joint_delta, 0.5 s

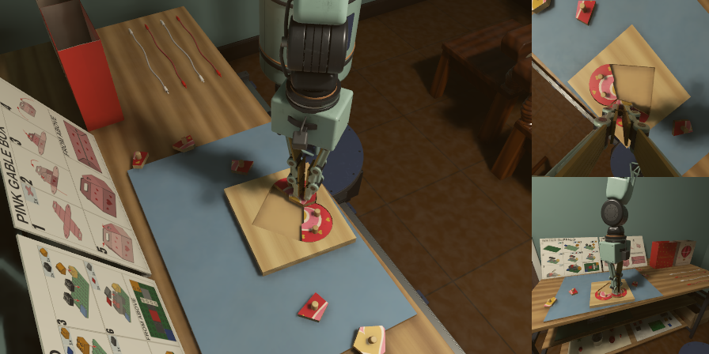R joints 33 43 123 1 14 19, 562 -344 60, 0 0 -100, -80 -60 0, 10. Torso joints 152. Base. Camera 1086 -704 827, -58 30 -76, 46 89 0

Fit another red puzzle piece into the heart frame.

R499506501500492502510
